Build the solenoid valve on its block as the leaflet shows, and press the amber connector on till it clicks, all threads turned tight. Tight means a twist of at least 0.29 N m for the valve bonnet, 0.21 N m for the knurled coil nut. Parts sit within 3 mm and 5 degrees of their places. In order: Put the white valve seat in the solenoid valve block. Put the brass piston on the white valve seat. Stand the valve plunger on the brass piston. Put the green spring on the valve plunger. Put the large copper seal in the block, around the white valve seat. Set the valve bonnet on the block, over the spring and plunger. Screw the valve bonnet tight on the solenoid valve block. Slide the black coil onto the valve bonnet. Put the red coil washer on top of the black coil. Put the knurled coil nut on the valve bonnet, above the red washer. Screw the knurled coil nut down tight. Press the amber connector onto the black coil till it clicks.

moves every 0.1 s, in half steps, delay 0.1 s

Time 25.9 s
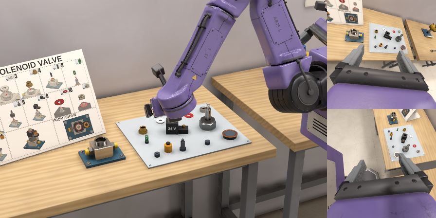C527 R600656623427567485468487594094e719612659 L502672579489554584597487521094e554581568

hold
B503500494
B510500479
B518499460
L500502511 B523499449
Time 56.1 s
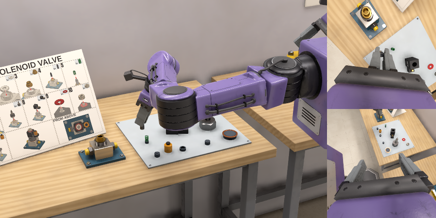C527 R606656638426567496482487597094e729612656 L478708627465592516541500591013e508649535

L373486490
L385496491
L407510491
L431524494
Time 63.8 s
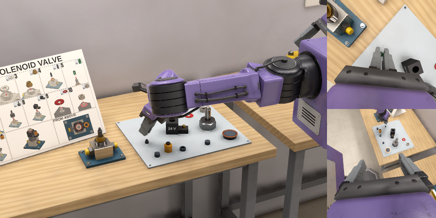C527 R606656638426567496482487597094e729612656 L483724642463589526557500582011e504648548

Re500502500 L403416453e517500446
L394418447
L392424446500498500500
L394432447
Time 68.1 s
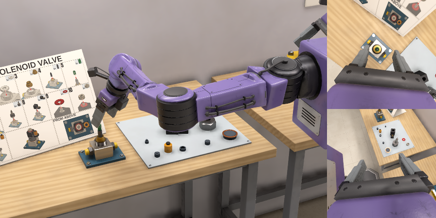C527 R606656638426567496482487597094e729612656 L454704626463589526557500582067e508650535

L639502534497522497500
L646510534497524497500
L648516535496524494500e496490505
L648520535496524494500e493488512
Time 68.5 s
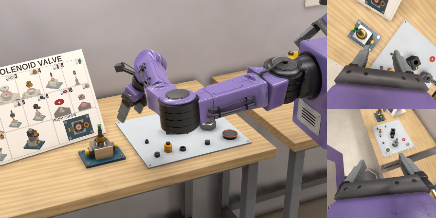C527 R606656638426567496482487597094e729612656 L475704631467590529566500575067e509650533

L647524537496524494500e489490523
L647526537495524496500
L648526535495524496500
L646528534495524496500
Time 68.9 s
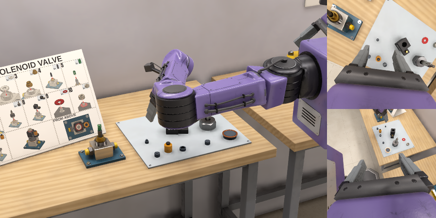C527 R606656638426567496482487597094e729612656 L498708637473591531575500566067e508649536

L646528532495524496500
L646530534497524497500
L646530534497524497500
L642530533497524497500
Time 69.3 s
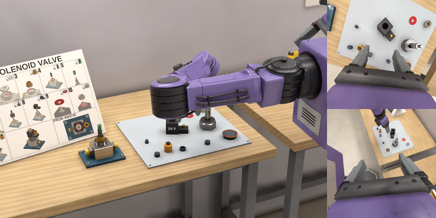C527 R606656638426567496482486597094e729612656 L521712643478592532583501556067e504648546

L637530533495524496500
L626530529495520496500
L613532525497516497500
L593534520499512497500e507508591
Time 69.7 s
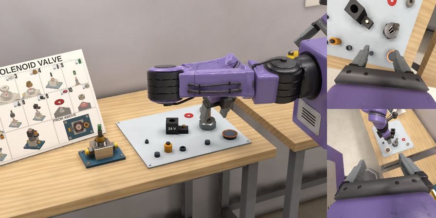C527 R606656638426567496482486598094e729612656 L542717648483593532589501545067e502646564

L573536516e509518575
L549534511e507516552
L527532507
L512522503
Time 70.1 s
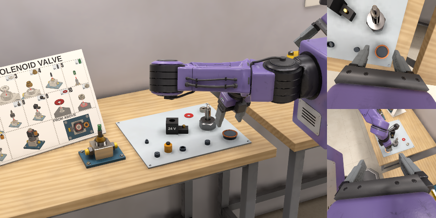C527 R606656638426567496482486597094e729612656 L554723650485594532591500542067e503648577

hold
L500506500
hold
hold
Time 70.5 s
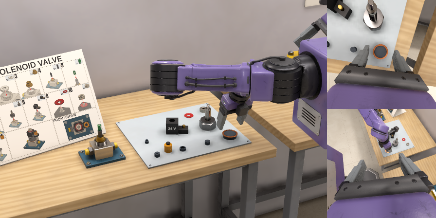C527 R606656638426567496482487597094e729612656 L555725651486594532591500541067e503649579

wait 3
L500512500
L499526502
L499536502
L499538502
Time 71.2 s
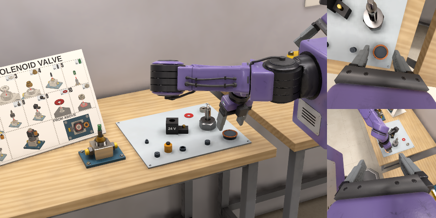C527 R606656638426567496482486597094e729612656 L555727651486594532591500541067e503649579

L500530500
L500522500
hold
L500506500
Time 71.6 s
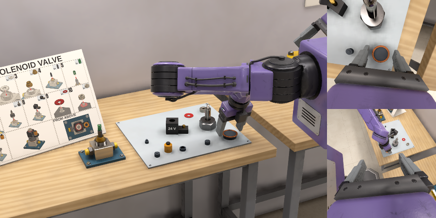C527 R606656638426567496482487598094e729612656 L554732651486594532591500541067e504651581

hold
hold
hold
L500500500500500500482
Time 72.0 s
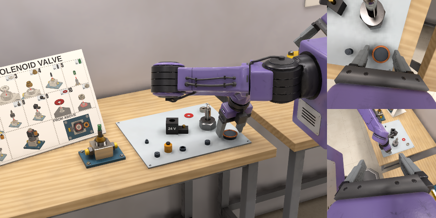C527 R606656638426567496482487597094e729612656 L554733651486594532591500541067e504652581

hold
hold
hold
L500496500
L500482500500500500497
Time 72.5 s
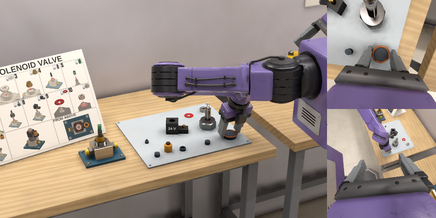C527 R606656638426567496482487597094e729612656 L554733651486594532591500541051e504651581

L496464499
L479452494
L453450488500498500500
L418450480500492500500
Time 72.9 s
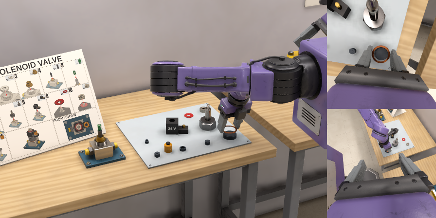C527 R606656638426567496482487598094e729612656 L553728651486594532591500541051e503650579

L386452472500488500500
L367454466500484500500
L357456465500482500500
L355458464499480502500
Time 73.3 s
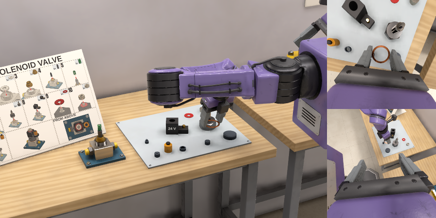C527 R606656638426567496482487597094e729612656 L536720646484594531588499547051e502647563

L355458464499480502500
L355458464497480501500
L353458463500482500500
L353460463500482500500
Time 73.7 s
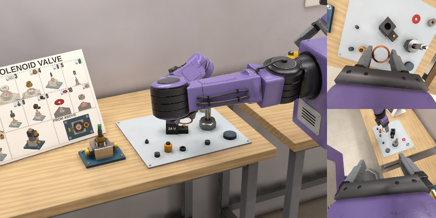C527 R606656638426567496482487597094e729612656 L513713641480594529583500556051e504648546

L353462463500482500500
L353464463500480500500e511498466
L353464463500480500500
L351466462499480502500
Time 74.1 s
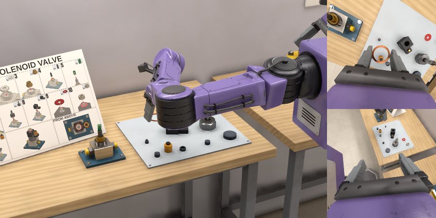C527 R606656638426567496482487597094e729612656 L490707635478594527577499564051e507649537

L351470464499480502500
L351476462499482502500
L353486463500482500500
L367502466499486502500
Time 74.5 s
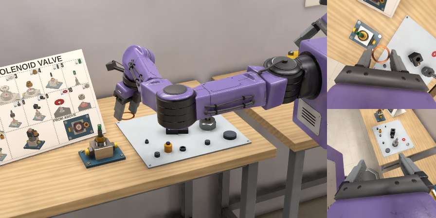C527 R606656638426567496482486597094e729612656 L466703629475594524570500572051e508649536

L386522472499490502500
L423548482
L456566491
L484576496
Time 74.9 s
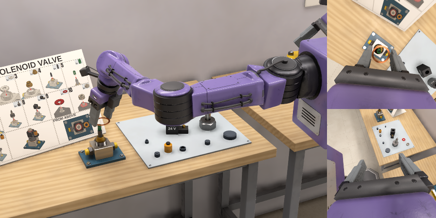C527 R606656638426567496482486597094e729612656 L449707625474594523566500575051e506648540

L496572499
L500556500
L500540500
L500522500
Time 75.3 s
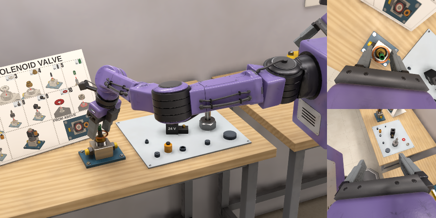C527 R606656638426567496482486597094e729612656 L448717625474594523566500575051e505649542

L503512499
hold
hold
hold
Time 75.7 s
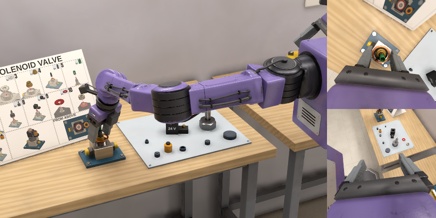C527 R606656638426567496482487597094e729612656 L448720625474594523566500575051e505649543

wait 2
L499504502
L499508502
L499512502
L501512503
L500514500
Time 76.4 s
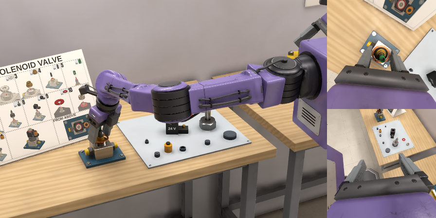C527 R606656638426567496482487597094e729612656 L448721625474594523566500575051e505649543

L500514500
L501514498
L500512500
L500508500
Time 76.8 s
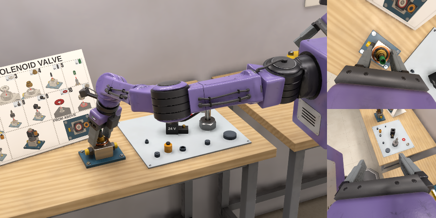C527 R606656638426567496482487597094e729612656 L448723625474594523566500575051e505649544

hold
hold
hold
L500500500500500500518
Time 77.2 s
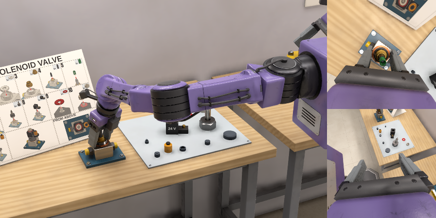C527 R606656638426567496482487597094e729612656 L448724625474594523566500575051e505649544

hold
hold
hold
L502496501
L502480501
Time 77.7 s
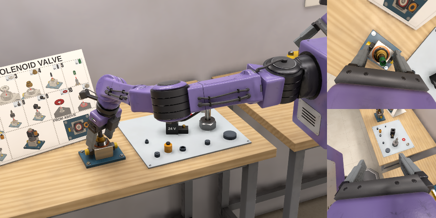C527 R606656638426567496482487597094e729612656 L448724625474594523566500575069e505649544

L502458501
L504428500499496497500
L512404503497492497500
L532400513496488494500
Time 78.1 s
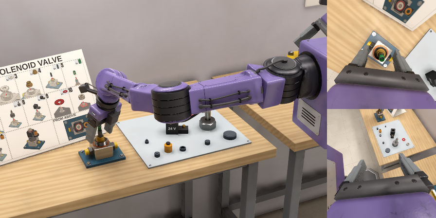C527 R606656638426567496482487597094e729612656 L448717625474594522565500576069e505649543

L551410523495484491500
L580432536493480491500
L606452547492478488500
L624470556490476487500
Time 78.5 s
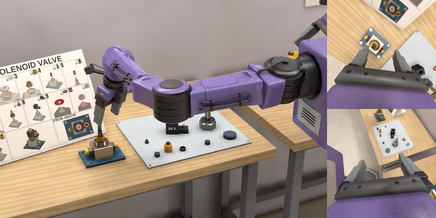C527 R606656638426567496482487597094e729612656 L456703629476595518558500581069e505648542

L633482560491476486500
L635492560491474486500
L635498560493474486500
L637502561493474486500
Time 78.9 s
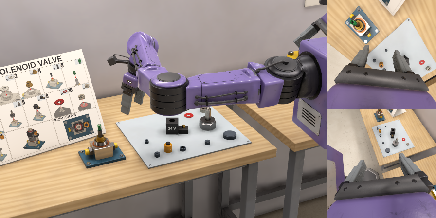C527 R606656638426567496482487597094e729612656 L480700639482598509545500589069e503645551

L637504561493476484500
L637506561493476484500e492490579
L637506561495476485500e496492585
L636508563495476485500e499498584
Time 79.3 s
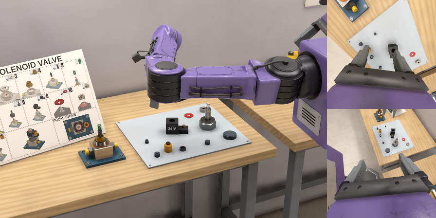C527 R606656638426567496482486597094e729612656 L498701648487599504534500594069e502643560

L636510563496476483500
L633514561498476484500
L626516557497478486500
L613518551498482488500
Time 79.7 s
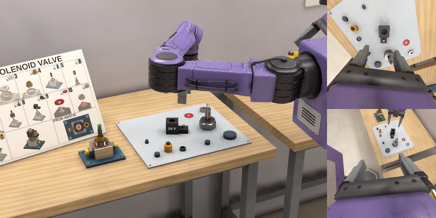C527 R606656638426567496482486597094e729612656 L519703658495600501521500598069e502643574

L598522546499486491500
L576528537
L556532527500494496500
L535532516
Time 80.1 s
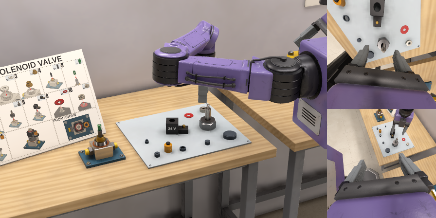C527 R606656638426567496482487598094e729612656 L535706665499600500514500599069e505644586

L517528507
hold
hold
L500502500
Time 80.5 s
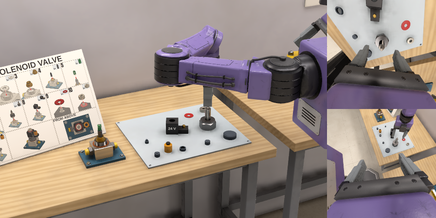C527 R606656638426567496482487597094e729612656 L538711666500600499513501599069e506645589

hold
hold
L500500500
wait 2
L500518500500510500500
L500538500502518501500
L500562500502524501500
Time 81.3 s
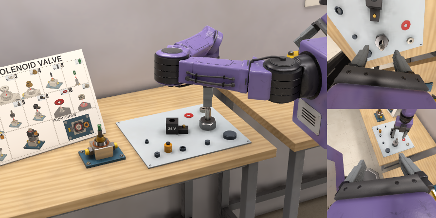C527 R606656638426567496482487597094e729612656 L538711666500600500514500599069e506646589

L500576500500524500500
L500580500
L500574500
L500562500
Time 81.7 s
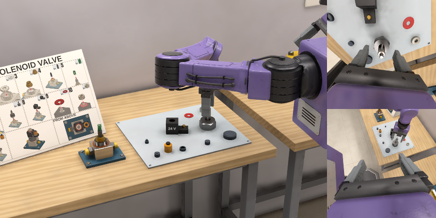C527 R606656638426567496482487597094e729612656 L538722666500600500526500597069e506649590

L500552500
L500538500
L500526500
L500514500
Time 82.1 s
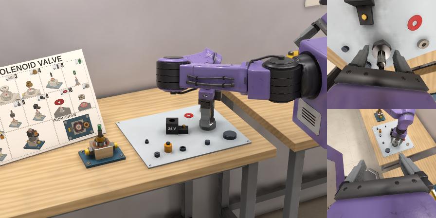C527 R606656638426567496482486597094e729612656 L538731666500600499527501596069e507652592

hold
hold
hold
L500500500502500501477
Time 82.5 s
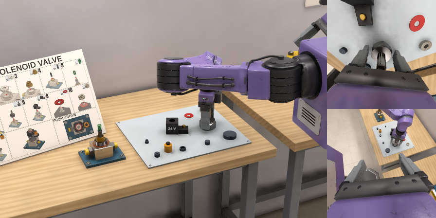C527 R606656638426567496482487597094e729612656 L538733666500600500527500596069e507653592

hold
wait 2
L500498500
L498480499500500500494
L494460498500498500500
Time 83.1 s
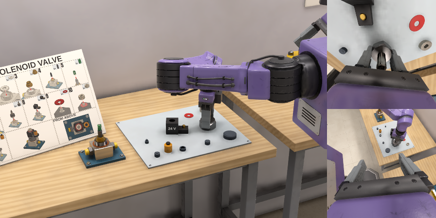C527 R606656638426567496482487597094e729612656 L538733666500600500527500596051e507653592

L478440489501490498500
L457430479500480500500
L426426464500460500500
L401428452500444500500
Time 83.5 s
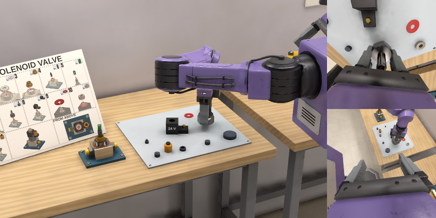C527 R606656638426567496482487598094e729612656 L535726665500600500523500597051e506650589

L383434443498430499500e481486408
L376438438498424499500
L371442436500422500500
L371444436500422500500
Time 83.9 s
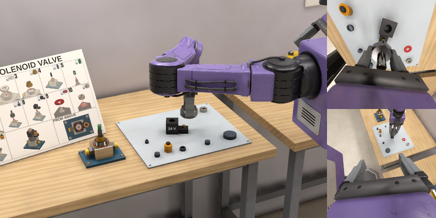C527 R606656638426567496482487597094e729612656 L518715657500600500490500599051e502647575

L368448437500422500500
L368450437500422500500
L366454436499422502500
L365456433499422502500
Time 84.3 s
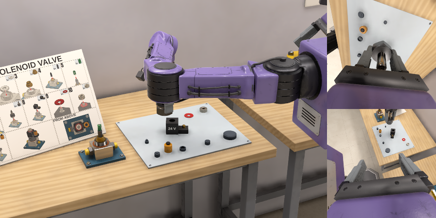C527 R606656638426567496482487597094e729612656 L498707647501600501450500587051e502646563

L365460433498422499500
L365464433500422500500
L367470434500424500500
L370476437499426502500
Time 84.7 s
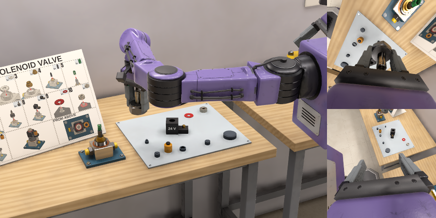C527 R606656638426567496482487598094e729612656 L477701637501600500419500558051e502645557

L381484442499438502500
L395494450499452502500
L417508459499468502500
L439520469
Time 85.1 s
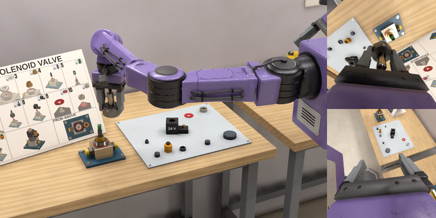C527 R606656638426567496482487597094e729612656 L457698627500600501403500526051e502645556

L464526483
L481526493
L494516498
hold
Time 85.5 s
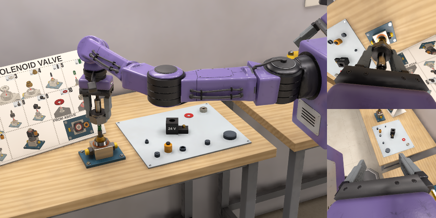C527 R606656638426567496482487597094e729612656 L449702624500600500402500518051e502645558

hold
L503498499
hold
hold
hold
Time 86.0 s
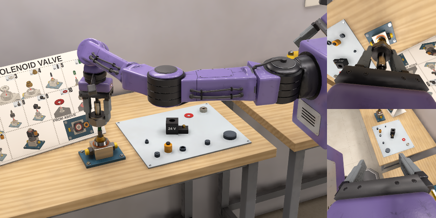C527 R606656638426567496482487597094e729612656 L449703623500600500402500518051e502645558

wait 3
L502496501
hold
hold
L502500501500498500500
L503504499
L503508499
L503510499
L502510501
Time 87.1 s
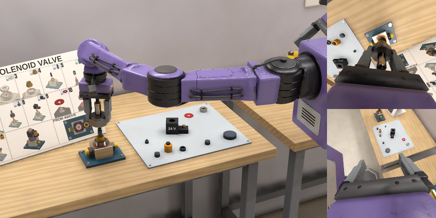C527 R606656638426567496482487597094e729612656 L449704624500600500402500517051e502645558

L502512501
L502518501
L503526499
L500536500
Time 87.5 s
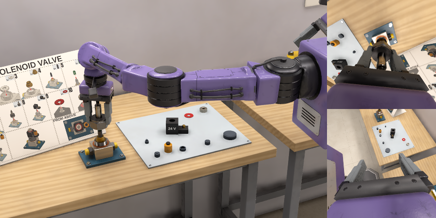C527 R606656638426567496482487597094e729612656 L449706624500600500402500517051e502646558

L500542500
L500546500
L503546499
L502538501
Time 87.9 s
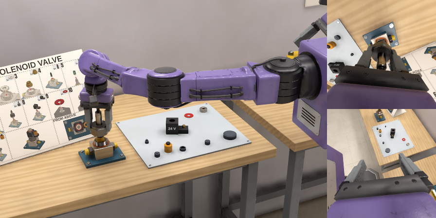C527 R606656638426567496482487597094e729612656 L449713624500600500402500517051e502647559

L503530499
L501520498
L501514498500508500500
L500510500500546500500
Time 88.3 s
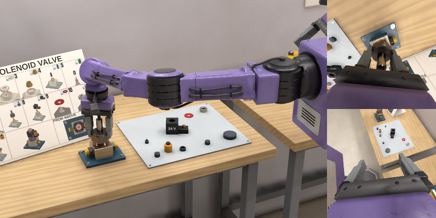C527 R606656638426567496482487597094e729612656 L449719624500600500402500517051e502647560

L502504501500590500500
L502502501500628500500
L502502501500646500500
L502502501500652500500
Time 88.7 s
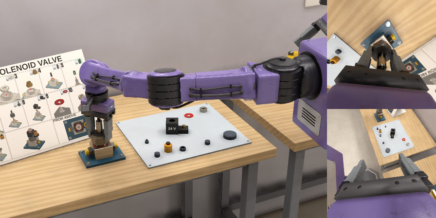C527 R606656638426567496482486597094e729612656 L449720623500600500414500551051e502647560

L503502499500654500500
L503502499500654500500e500504500
L503502499500652500500
L503502499500652500500
